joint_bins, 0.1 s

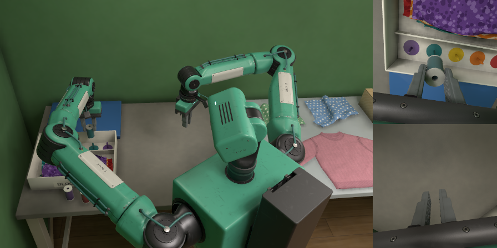R joints 116 46 -101 121 109 -88 54, 467 -174 203, 0 0 -100, -33 94 0, 15. L joints 106 15 -115 61 114 -79 6, 745 107 128, 1 0 -100, 57 82 0, 28. Torso joints 537. Base. Camera -329 563 1136, 55 -51 -66, -65 -76 5

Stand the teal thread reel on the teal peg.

128 128 128 128 128 128 128 34 126 128 128 128 126 130 128 57 128 128 128 128
